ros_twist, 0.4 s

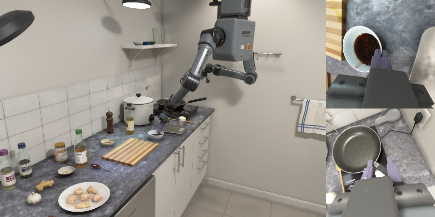R 472 -239 291, 70 6 -71, 8 -100 0, 30. L 310 421 47, 14 46 -87, 24 -87 -43, 5. Base. Camera -827 1715 708, 62 -73 -28, -76 -65 1

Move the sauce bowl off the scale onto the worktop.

right_twist: {linear: {x: 0.000, y: 0.000, z: 0.000}, angular: {x: 0.00, y: 0.00, z: 0.00}}
right_gripper: {position: 0.030}
left_twist: {linear: {x: 0.000, y: 0.000, z: 0.000}, angular: {x: 0.00, y: 0.00, z: 0.00}}
left_gripper: {position: 0.036}
cmd_vel: {linear: {x: 0.000, y: 0.000}, angular: {z: 0.000}}
